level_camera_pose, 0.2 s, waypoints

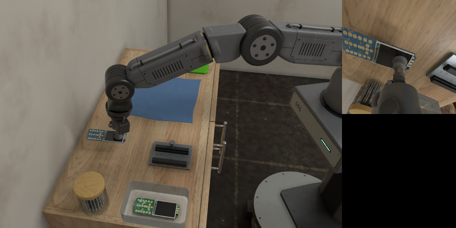R -157 665 600, -14 99 -2, 85 13 51, 0. Base. Camera 720, 0 69 72, 100 0 0
R461666400486599498585513551000 B500500500

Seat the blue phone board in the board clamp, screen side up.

R467662398486599494586515548000
